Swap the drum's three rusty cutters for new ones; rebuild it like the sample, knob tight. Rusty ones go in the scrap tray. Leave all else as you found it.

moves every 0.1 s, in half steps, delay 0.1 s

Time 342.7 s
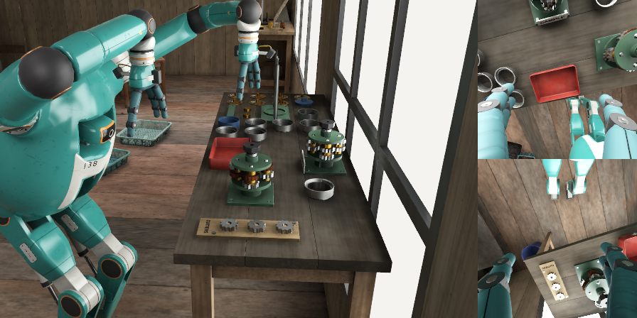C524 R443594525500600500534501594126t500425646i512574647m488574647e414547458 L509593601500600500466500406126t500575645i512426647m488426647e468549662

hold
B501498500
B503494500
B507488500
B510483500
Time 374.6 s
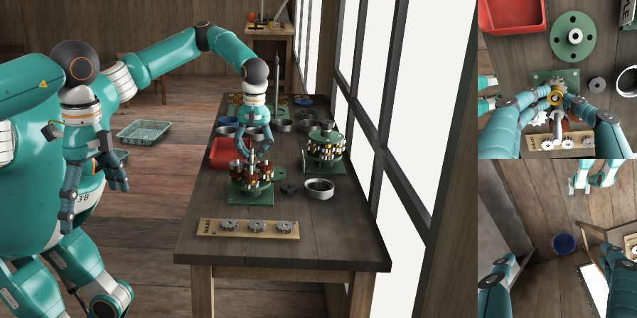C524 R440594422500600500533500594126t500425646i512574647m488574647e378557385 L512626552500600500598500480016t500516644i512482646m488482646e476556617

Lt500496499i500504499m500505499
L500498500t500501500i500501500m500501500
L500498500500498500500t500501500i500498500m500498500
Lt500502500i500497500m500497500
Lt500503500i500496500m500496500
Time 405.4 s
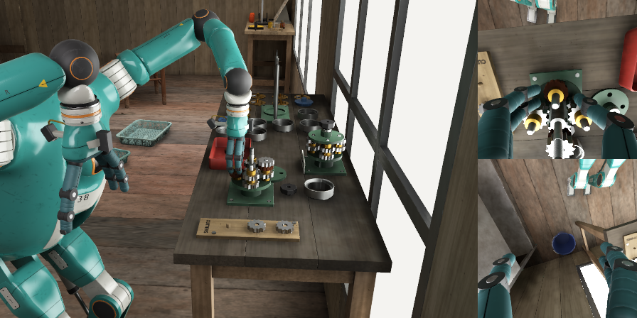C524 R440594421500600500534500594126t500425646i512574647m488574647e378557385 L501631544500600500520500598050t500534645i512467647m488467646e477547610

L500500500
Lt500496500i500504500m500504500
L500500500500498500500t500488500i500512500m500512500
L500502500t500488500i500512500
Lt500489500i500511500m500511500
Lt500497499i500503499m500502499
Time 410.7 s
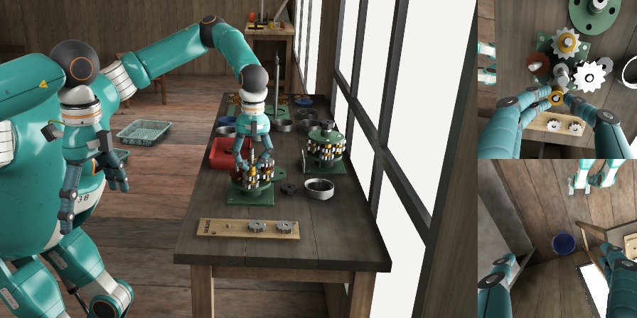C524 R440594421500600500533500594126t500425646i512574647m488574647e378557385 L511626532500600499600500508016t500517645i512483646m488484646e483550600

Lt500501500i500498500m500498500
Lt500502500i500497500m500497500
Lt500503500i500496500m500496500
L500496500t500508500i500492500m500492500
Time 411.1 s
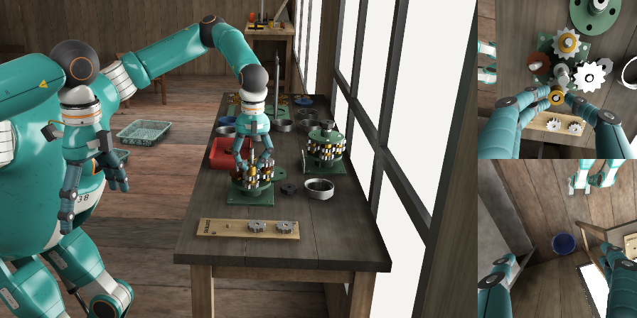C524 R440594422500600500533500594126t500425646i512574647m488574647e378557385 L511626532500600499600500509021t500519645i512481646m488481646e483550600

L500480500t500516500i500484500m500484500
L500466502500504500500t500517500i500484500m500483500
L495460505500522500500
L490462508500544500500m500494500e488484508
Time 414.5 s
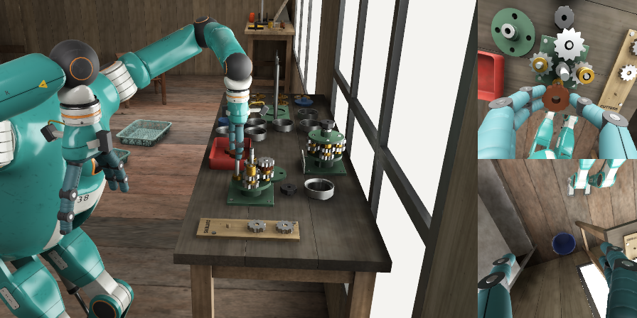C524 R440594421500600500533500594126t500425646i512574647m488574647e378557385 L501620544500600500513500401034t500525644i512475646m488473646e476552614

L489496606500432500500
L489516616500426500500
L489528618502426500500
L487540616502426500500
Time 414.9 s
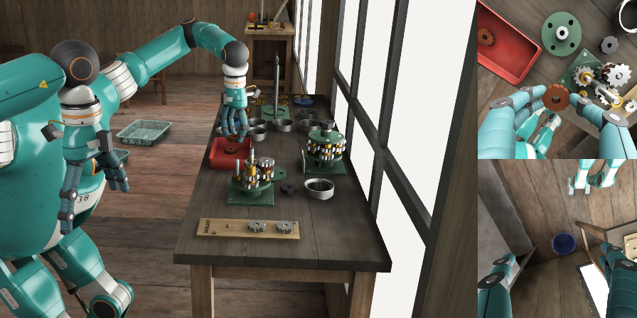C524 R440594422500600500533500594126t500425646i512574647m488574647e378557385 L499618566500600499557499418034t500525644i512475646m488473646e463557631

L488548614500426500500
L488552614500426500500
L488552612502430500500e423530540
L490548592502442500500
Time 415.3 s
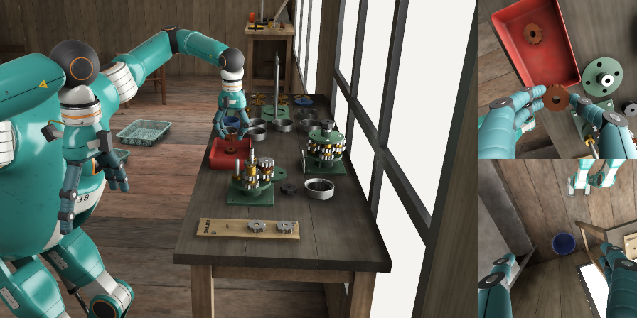C524 R440594422500600500533500594126t500425646i512574647m488574647e378557385 L497628591500600499592500461034t500525644i512475646m488473646e444564645

L494542562500458500500
L497534534502478500500
L500522510
L500510500
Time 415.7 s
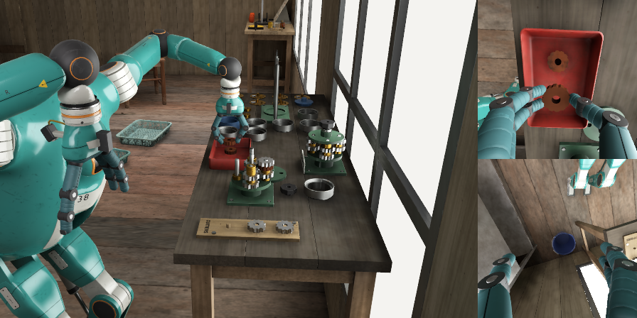C524 R440594422500600500533500594126t500425646i512574647m488574647e378557385 L495638606500600500600500493034t500525644i512475646m488473646e435567649

L500502498
hold
hold
L501514496
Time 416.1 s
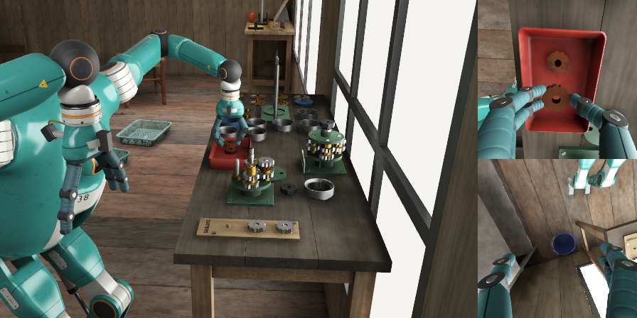C524 R440594422500600500533500594126t500425646i512574647m488574647e378557385 L495639606500600500600500493034t500525644i512475646m488473646e435567649

L502532492
L501540494498500500500
L498540498
L500532500
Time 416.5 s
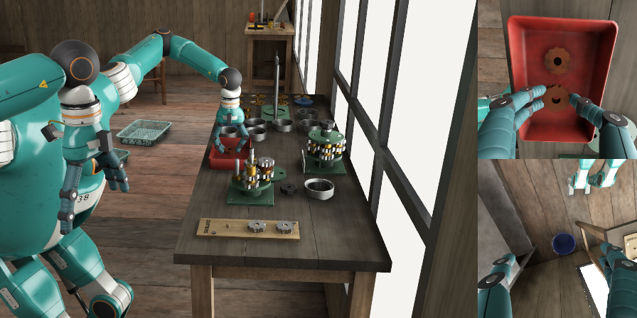C524 R440594421500600500533500594126t500425646i512574647m488574647e378557385 L495646605500600500600500493034t500525644i512475646m488473646e437566648

L500520500
L500508500
hold
hold
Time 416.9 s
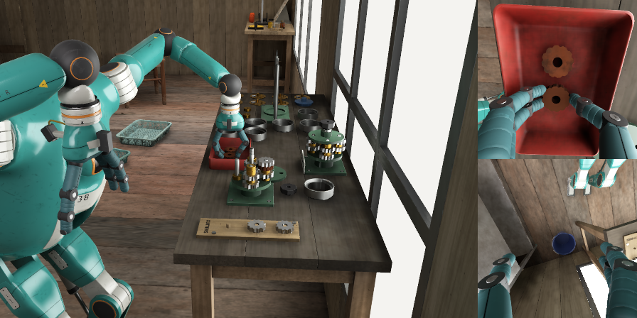C524 R440594422500600500533500594126t500425646i512574647m488574647e378557385 L495650605500600500600500493034t500525644i512475646m488473646e439566647

Lt500487496i500510497m500512497
Lt500496499i500503499m500504499
Lt500501500i500499500m500499500
Lt500502500i500498500m500498500
L500498500t500503500i500497500m500497500
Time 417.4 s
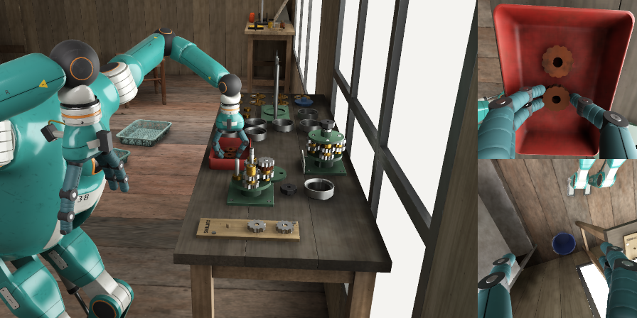C524 R440594422500600500533500594126t500425646i512574647m488574647e378557385 L495650605500600500600500493037t500527645i512474646m488472646e439566647

L500496500t500503500i500496500m500496500
L500482500t500511500i500489500m500489500
L500468500m500491500e487508506
L500454500i500492500
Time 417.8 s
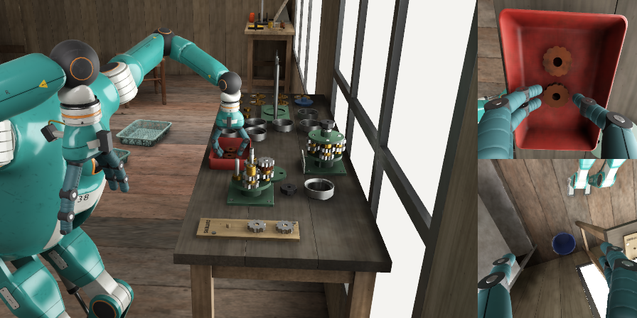C524 R440594421500600500533500594126t500425646i512574647m488574647e378557385 L495647605500600500600500493051t500534645i512467646m488465646e438566647

L500446498
L502442490500504500500
L502440478500508500500
L507440456500516500500t500501501
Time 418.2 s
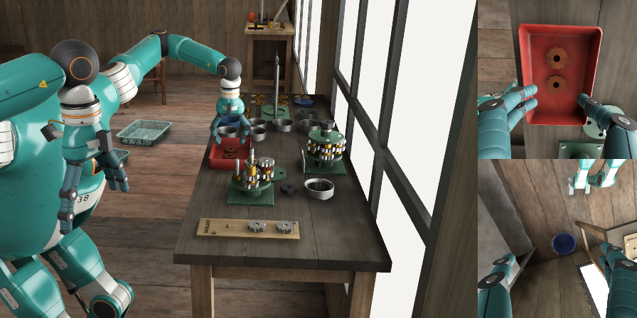C524 R440594422500600500533500594126t500425646i512574647m488574647e378557385 L495635603500600499600500491060t500539645i512461646m488461646e436567648

L511442435500526500500
L516446409502536500500
L520448390500544500500
L519452381500548500500
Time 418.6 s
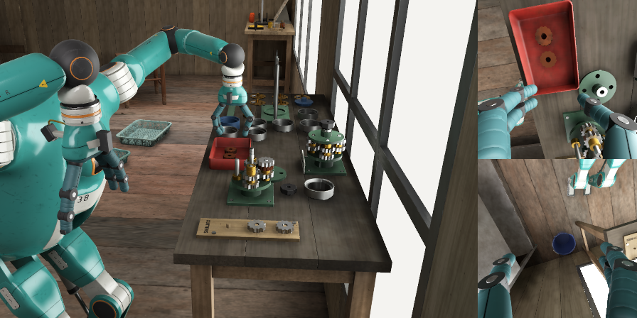C524 R440594422500600500533500594126t500425646i512574647m488574647e378557385 L498622587501600500595499469062t500540646i512461646m488461646e445563644

L519458383500548500500e585458431
L519464383500548500500e578454424
L519470383500548500500
L519482383500546502500
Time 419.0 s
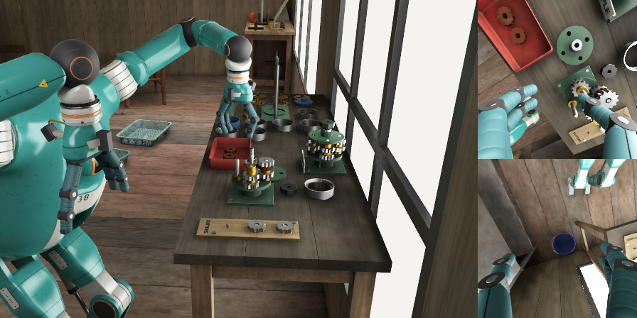C524 R440594422500600500533500594126t500425646i512574647m488574647e378557385 L502613561501600501577500437062t500540646i512461646m488461646e464554629

L519490383498546502500
L519500383498548500500
L519508383498548498500e550490400
L519518383498546500500e545496395
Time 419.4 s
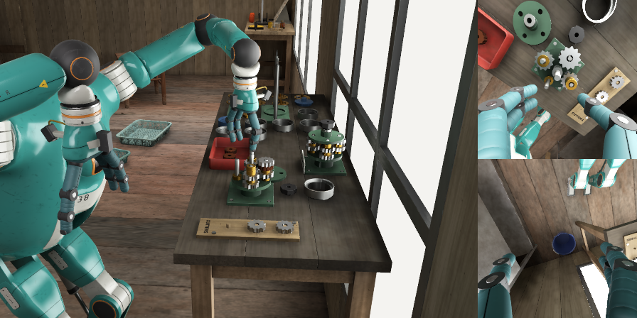C524 R440594422500600500533500594126t500425646i512574647m488574647e378557385 L506612535500600500550500413062t500540646i512461646m488461646e479550608

L519526383500546500500e542510392
L519538383498548500500e536520389
L518548387498546500500
L515556405498538498500
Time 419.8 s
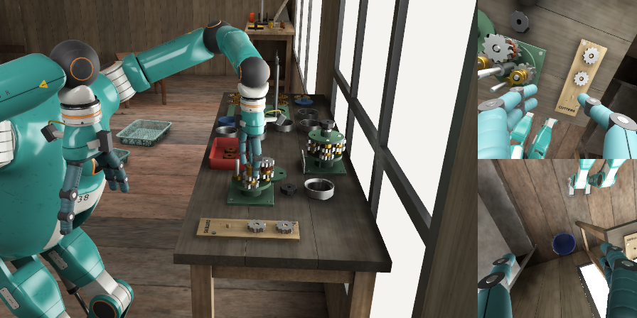C524 R440594421500600500533500594126t500425646i512574647m488574647e378557385 L510619509499600500516500401062t500540646i512461646m488461646e488551584

L510566427498530498500
L510570451498522498500
L506568471500512500500
L503562486500506500500
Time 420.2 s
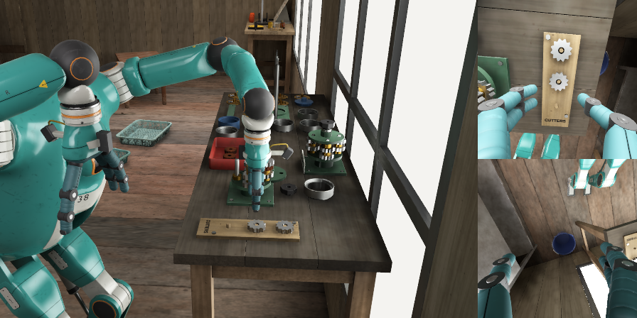C524 R440594421500600500533500594126t500425646i512574647m488574647e378557385 L512633495500600500495500400062t500540646i512461646m488461646e492560566

L501550496
L500530502
L500516502
hold
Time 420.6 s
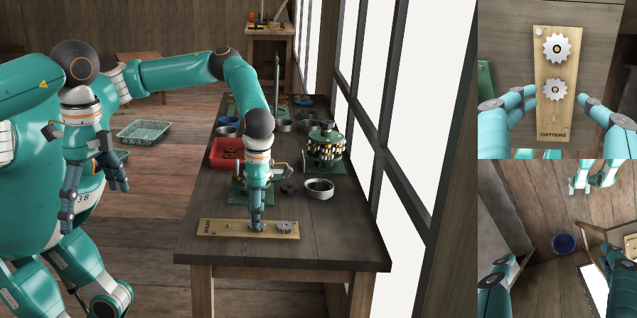C524 R440594422500600500533500594126t500425646i512574647m488574647e378557385 L512642494500600500493500400062t500540646i512461646m488461646e493566564

hold
hold
L500514502500498500500t500495500i500505501m500505501
L502530502
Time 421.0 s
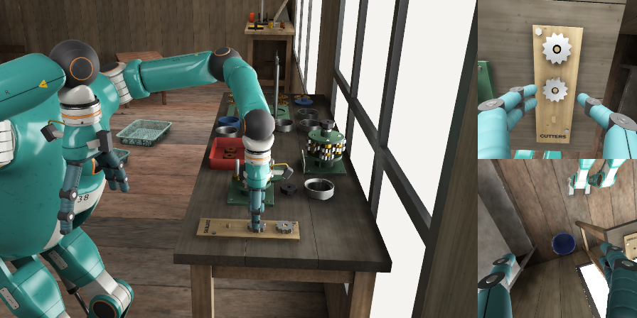C524 R440594421500600500533500594126t500425646i512574647m488574647e378557385 L512643493500600500494500400061t500540646i512461646m488461646e493566564

L500532502t500495500i500505500m500505500
L500524502t500495500i500505500m500505500
L500512500t500495500i500505500m500505500
Lt500495500i500505500m500505500
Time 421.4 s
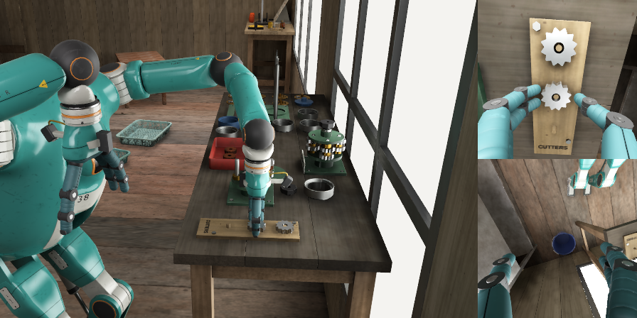C524 R440594422500600500533500594126t500425646i512574647m488574647e378557385 L512648494500600500494500400049t500534646i512467647m488467647e494570564

Lt500501500i500505500m500505500
Li500505500m500505500
Li500505500m500505500
Li500505500m500505500
Li500506500m500505500
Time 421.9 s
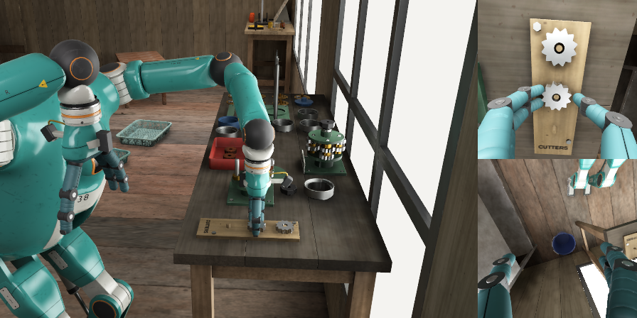C524 R440594422500600500533500594126t500425646i512574647m488574647e378557385 L512648494500600500494500400044t500533646i512472647m488471647e494570563

Lm500505500
Li500506500m500505500
Lt500498500i500502500m500501500
Lt500491498i500507498m500506498
Lt500484496i500512496m500511496
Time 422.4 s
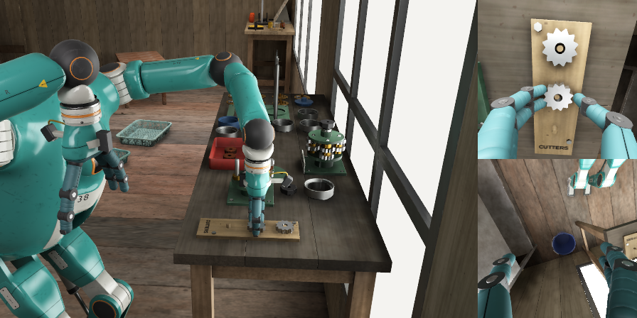C524 R440594422500600500533500594126t500425646i512574647m488574647e378557385 L512648494500600501494501400040t500533646i512475647m488476647e494570563

Lt500481494i500516495m500515495
hold
L498498500t500481494i500516495m500516495
L498490502
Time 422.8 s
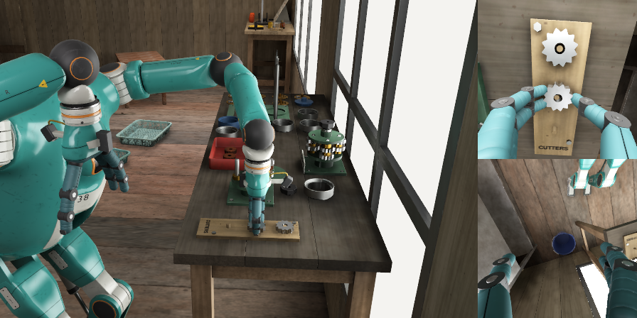C524 R440594422500600500533500594126t500425646i512574647m488574647e378557385 L513648494500600500494500400035t500529645i512477646m488477646e494570563

L500474500e497482506
L500458500e495472505
L500442500e494470509
L499434506e493466513
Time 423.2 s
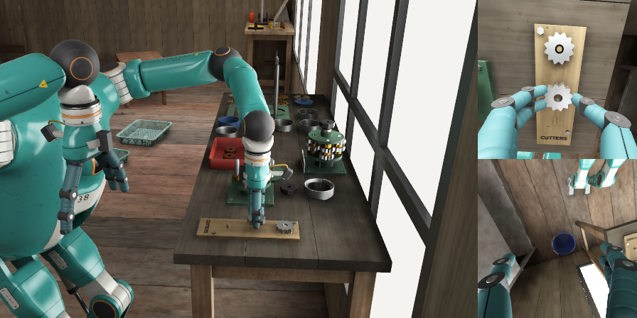C524 R440594421500600500533500594126t500425646i512574647m488574647e378557385 L512642494500600500494500400035t500529645i512477646m488477646e493566564

L495426526500498500500e490456531
Re500496502 L488428551500496500500
L480436580500494500500
L476438599500492500500
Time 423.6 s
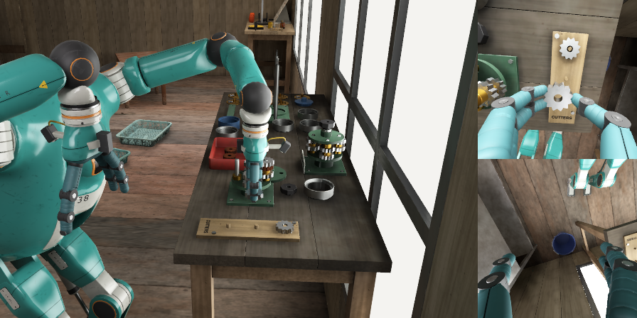C524 R440594421500600500534500594126t500425646i512574647m488574647e378557385 L510627502500600500496500400035t500529645i512477646m488477646e491558571

L473458609500490502500
L473472607500490500500
L475486607502490500500
L476494603502492502500
